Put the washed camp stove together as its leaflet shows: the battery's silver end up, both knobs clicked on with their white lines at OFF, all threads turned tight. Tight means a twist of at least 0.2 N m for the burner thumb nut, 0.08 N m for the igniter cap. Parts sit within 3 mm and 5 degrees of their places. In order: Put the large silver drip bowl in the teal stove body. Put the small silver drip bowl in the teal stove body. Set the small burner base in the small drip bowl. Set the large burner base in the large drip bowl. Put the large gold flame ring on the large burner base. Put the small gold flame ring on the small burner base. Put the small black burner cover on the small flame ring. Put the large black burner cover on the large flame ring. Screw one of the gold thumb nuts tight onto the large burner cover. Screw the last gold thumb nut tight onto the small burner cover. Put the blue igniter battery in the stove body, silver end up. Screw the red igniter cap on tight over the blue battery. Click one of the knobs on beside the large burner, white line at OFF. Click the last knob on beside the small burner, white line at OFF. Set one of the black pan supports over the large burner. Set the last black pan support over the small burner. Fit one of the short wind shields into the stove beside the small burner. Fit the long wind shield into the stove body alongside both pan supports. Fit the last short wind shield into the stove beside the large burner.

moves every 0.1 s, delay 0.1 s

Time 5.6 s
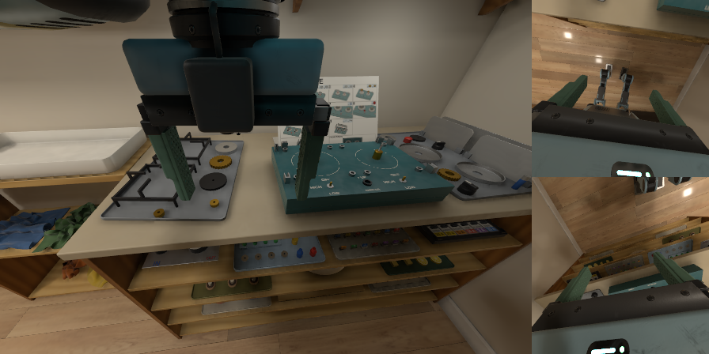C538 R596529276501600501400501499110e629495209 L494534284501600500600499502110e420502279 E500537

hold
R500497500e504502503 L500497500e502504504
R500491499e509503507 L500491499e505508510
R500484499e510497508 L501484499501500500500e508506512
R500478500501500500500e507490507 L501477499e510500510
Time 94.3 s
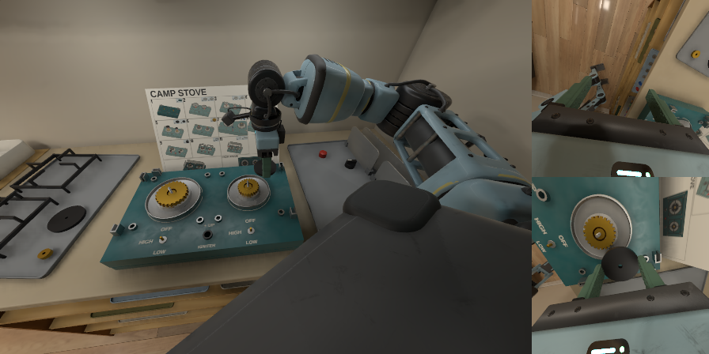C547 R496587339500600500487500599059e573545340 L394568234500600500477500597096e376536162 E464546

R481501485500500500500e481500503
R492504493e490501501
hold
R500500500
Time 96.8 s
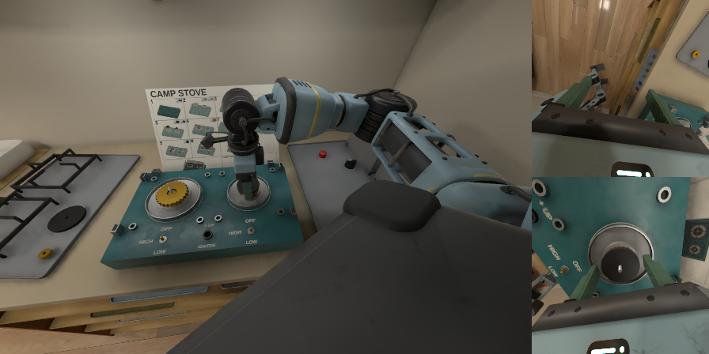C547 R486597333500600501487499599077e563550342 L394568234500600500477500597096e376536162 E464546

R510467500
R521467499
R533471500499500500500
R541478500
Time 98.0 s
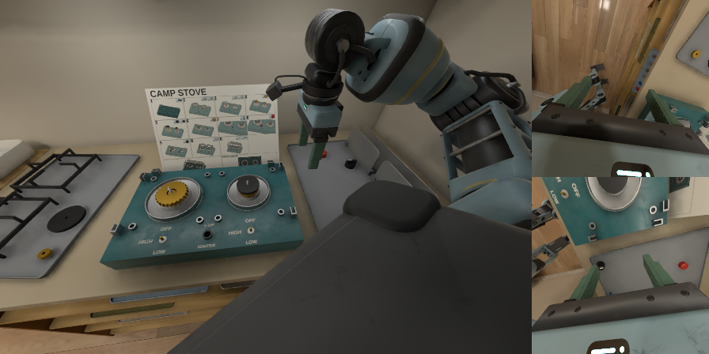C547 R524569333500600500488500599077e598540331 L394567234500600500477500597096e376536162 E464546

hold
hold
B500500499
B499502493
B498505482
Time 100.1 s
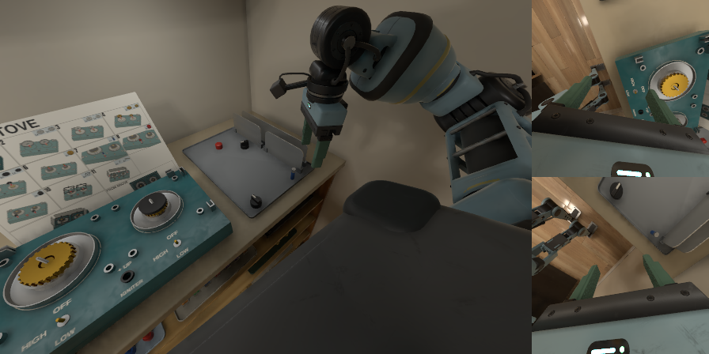C547 R525568333500600500488500599077e599540331 L394567234500600500477500597096e377536163 E464546

hold
hold
hold
hold
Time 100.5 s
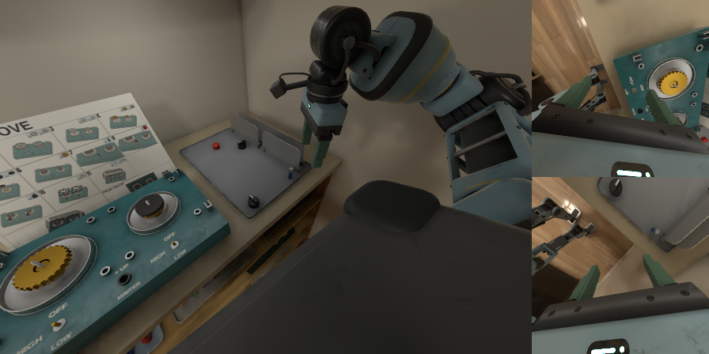C547 R525568333500600500488500599077e598540331 L394567234500600500477500597096e376536162 E464546

E506500
E527500
E557500
E591500
E620500
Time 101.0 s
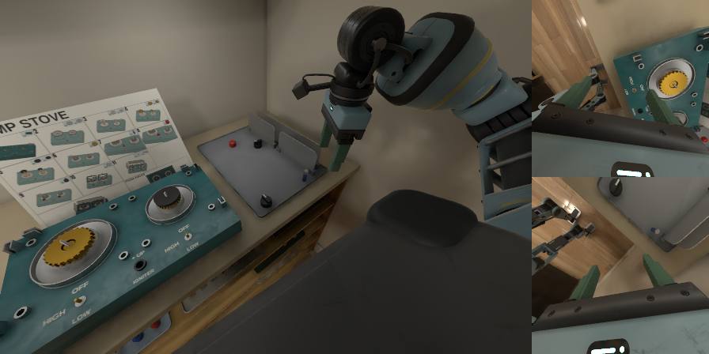C547 R540568329500600500502500600077e612540316 L395567249500600500491500600096e368536181 E472546

E639500
E648500
E645500
E630500
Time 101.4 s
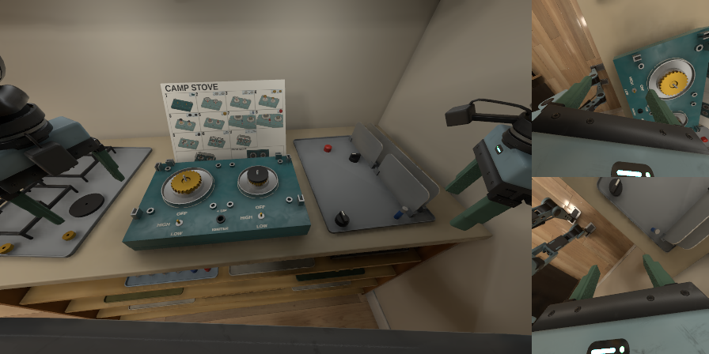C547 R589568289500600500558500582077e642540238 L425567305500600500549500587096e364536264 E506546

E605500
E572500
hold
hold
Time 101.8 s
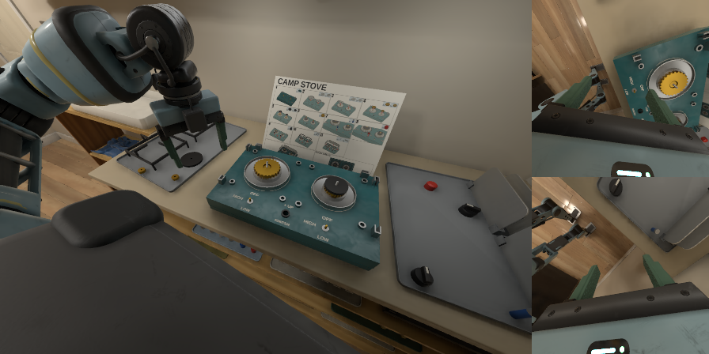C547 R607568245500600500587500549077e632540176 L465567330500600500581500558096e392536319 E532546

hold
hold
hold
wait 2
L494507510500500500506
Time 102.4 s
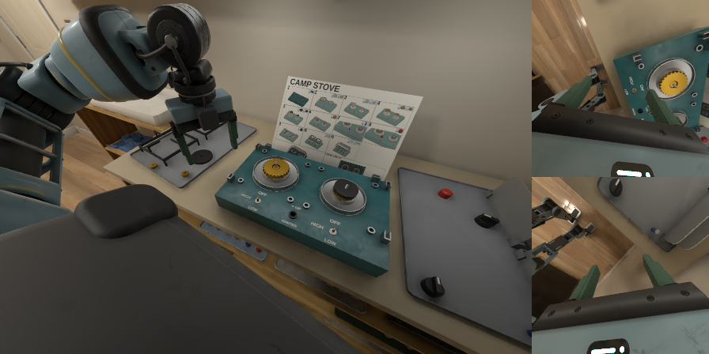C547 R607568242500600500589500546077e630540172 L468567331500600500583500555096e395536322 E534546

L488515520
L483521529
L480525535
L478527538
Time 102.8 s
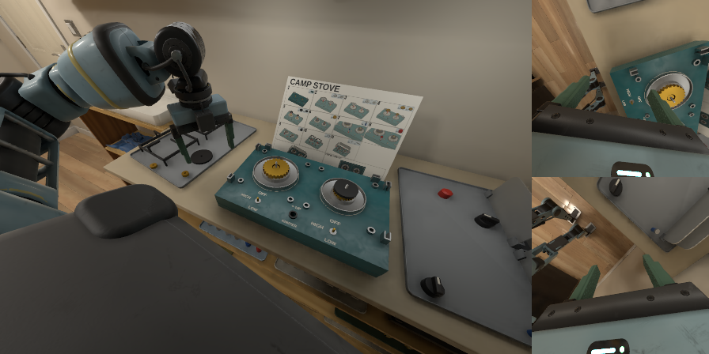C547 R607568242500600500589500546077e630540172 L463574341500600500583500555102e392539320 E534546

L477527539
L477527538
L478528538501499500500
L478527538
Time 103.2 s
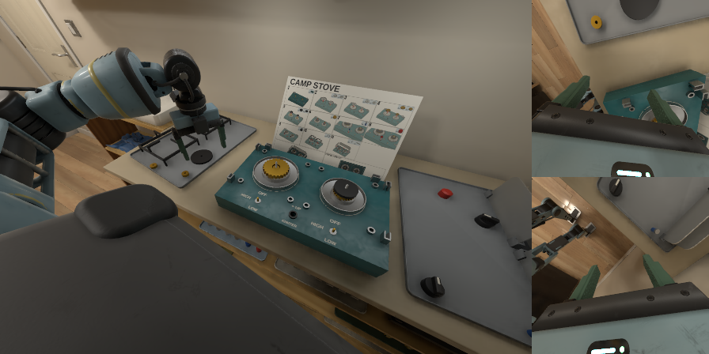C547 R607568242500600500589500546077e630540172 L452587357500600500583500556102e388543318 E534546

L478527539
L478527539
L479527538e508501507
L479527538
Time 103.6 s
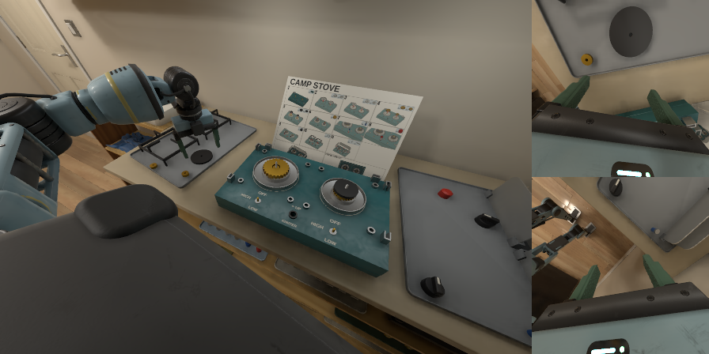C547 R607568242500600500589500546077e630540172 L442599374500600500583500556102e388546318 E534546

L480525537
L484520529
L489514521
L495507511
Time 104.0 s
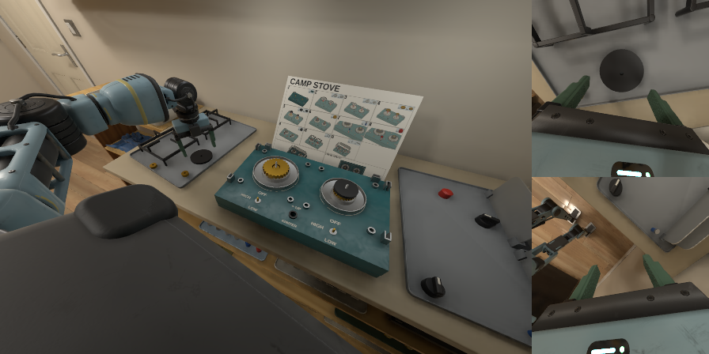C547 R607568242500600500589500546077e630540172 L434608388501600500583500556102e393547322 E534546

hold
hold
L500500500500499500500
hold
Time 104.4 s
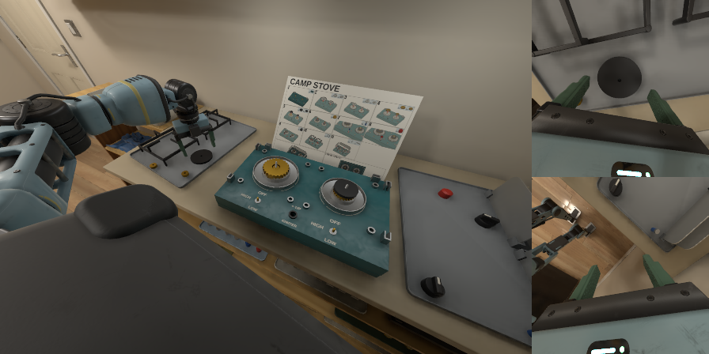C547 R607568242500600500589500546077e630540172 L433610390501600500583499556102e395548323 E534546

hold
L500510500
L499519500500501501500
L498520500
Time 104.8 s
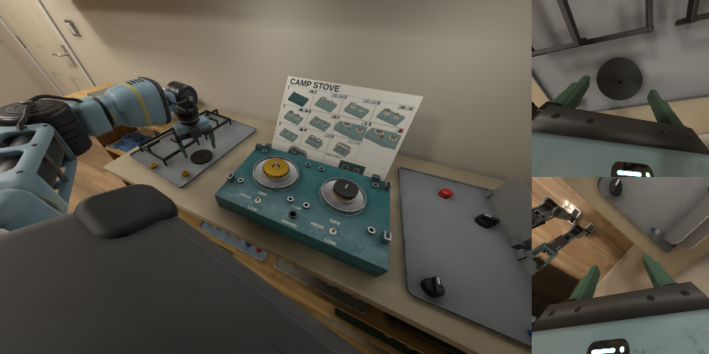C547 R607568242500600500589500546077e630540172 L433613390500600500582500557102e395548323 E534546

L499516500
L500508500
hold
L500500500
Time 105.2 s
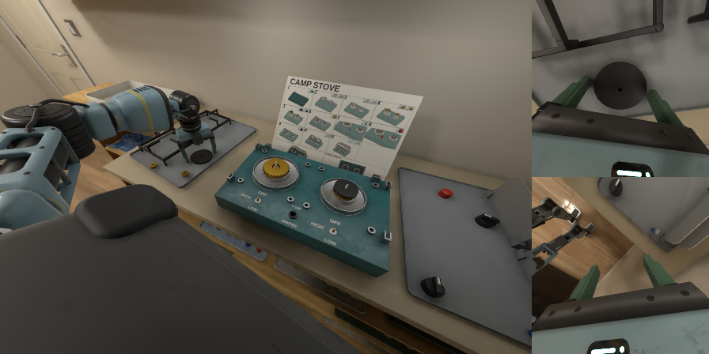C547 R607568242500600500589500546077e630540172 L432618390500600500583500556102e396550323 E534546

L500500500500500500466
hold
hold
hold
hold
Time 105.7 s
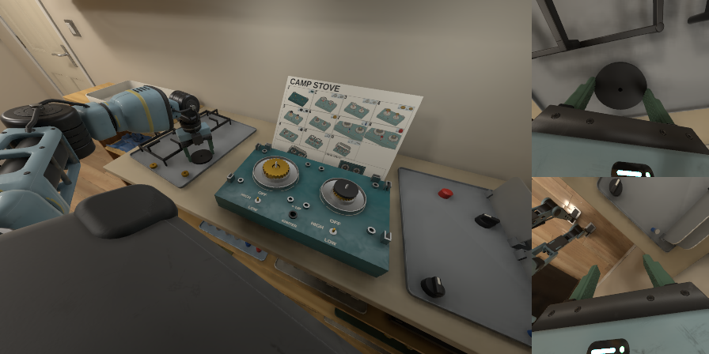C547 R607568242500600500589500546077e630540172 L432618390500600500583500556081e396550323 E534546

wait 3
L501493500
L504485499
L515478497
L527476493
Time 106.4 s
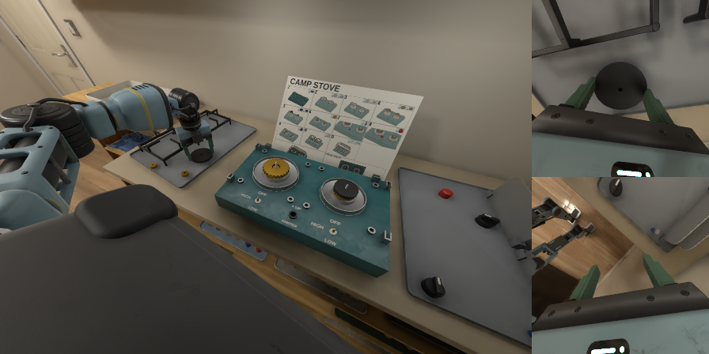C547 R607568242500600500589500546077e630540172 L433615389500600500583500556081e395549323 E534546

L539477490
L544479489
L546481487e518492510
L545481486e518491509
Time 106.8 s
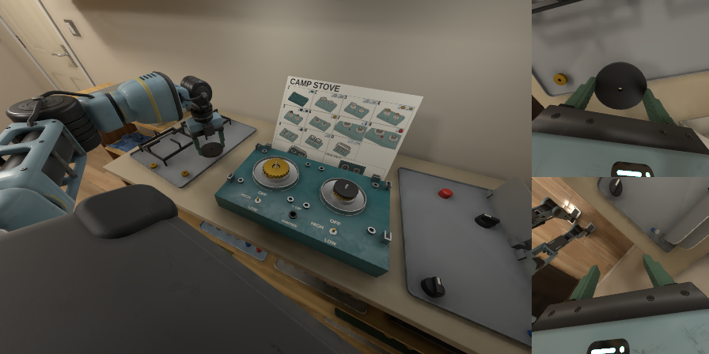C547 R607568242500600500589500546077e630540172 L449606386499600500583500556081e400547326 E534546

L545480484e521492510
L544481482e521493509
L543481480500500499500e520493508
L542482478e520493507
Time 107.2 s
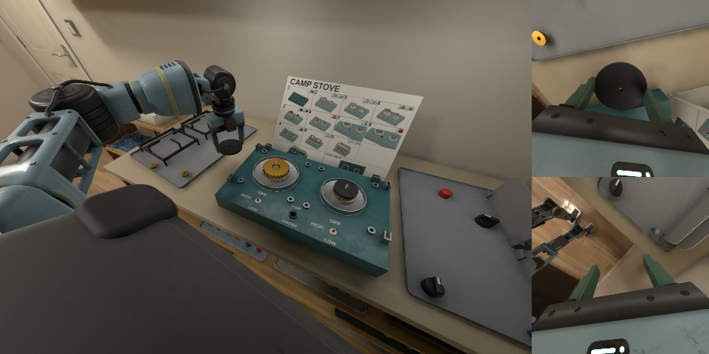C547 R607568242500600500589500546077e630540172 L469598379500600500583500556081e409544331 E534546

L541482476e522491507
L540482474
L539485471
L539485470
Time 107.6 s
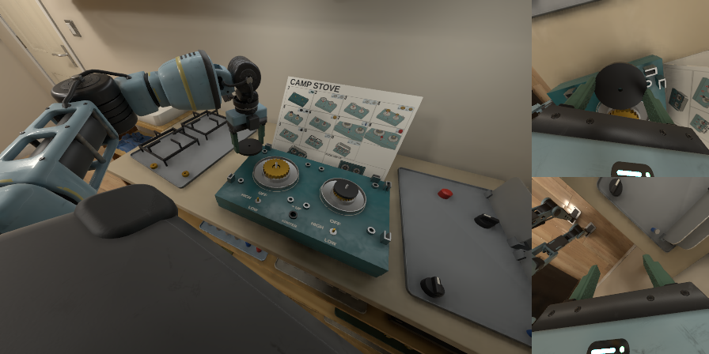C547 R607569242500600500589500546077e630540172 L487590369500600500583500556081e418541334 E534546

L537487469
L535489470
L526497478
L515505487
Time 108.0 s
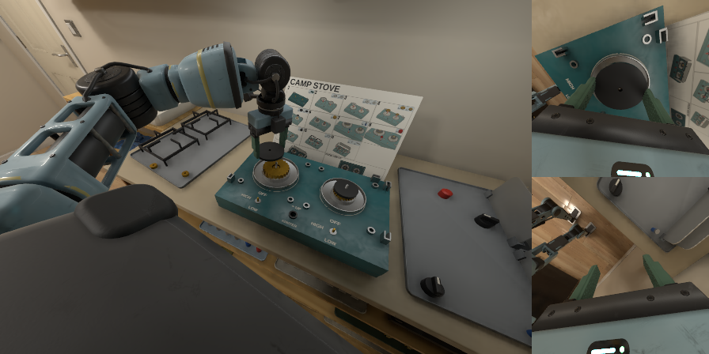C547 R607569242500600500589500546077e630540172 L504585356500600500583500556081e429538336 E534546

L506506494
hold
hold
hold
